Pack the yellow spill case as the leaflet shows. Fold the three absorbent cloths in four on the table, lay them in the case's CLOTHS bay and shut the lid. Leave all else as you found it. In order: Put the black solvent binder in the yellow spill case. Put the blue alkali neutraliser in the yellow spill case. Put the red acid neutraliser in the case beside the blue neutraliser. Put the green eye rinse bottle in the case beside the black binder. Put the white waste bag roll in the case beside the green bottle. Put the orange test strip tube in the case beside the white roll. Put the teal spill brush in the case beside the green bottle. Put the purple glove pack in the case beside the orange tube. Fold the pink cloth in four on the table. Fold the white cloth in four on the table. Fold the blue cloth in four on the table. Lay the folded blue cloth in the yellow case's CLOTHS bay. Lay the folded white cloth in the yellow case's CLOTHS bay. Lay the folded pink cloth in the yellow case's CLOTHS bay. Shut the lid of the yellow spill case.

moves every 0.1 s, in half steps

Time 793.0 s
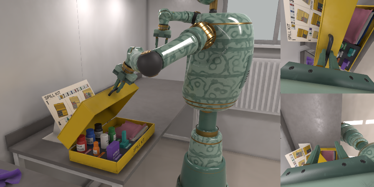C516 R533543667492600504596509474049e598491704 L468580553453585522577552464012e505530469

L523526478503500505500
L523526478501498506500
L523528478500498504500
L521530479501498506500
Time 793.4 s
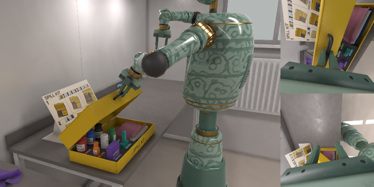C516 R533543667492600504596509474049e598491704 L474585550449583524575556465012e509530465

L521530479501498506500
L519532480500500504500
L517532480500500504500
L517532480501498506500
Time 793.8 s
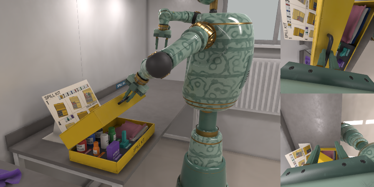C516 R533543666492600504596509474049e598491704 L480591547446580526573560466012e513530462

L514530482
L508526485500500504500
L505522487
L499516489499498503500
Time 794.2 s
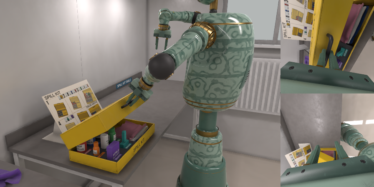C516 R533543666492600504596509474049e598491704 L484595545444578527571562467012e515531461

L495510489
hold
hold
hold
L493510490
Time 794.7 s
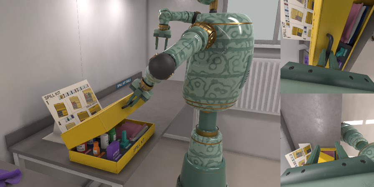C516 R533543666492600504596509474049e598491704 L484596545444578527571562467012e515531461

L497516488499500503500
L500522487498500505500
L502526486498500505500
L502528486498500505500
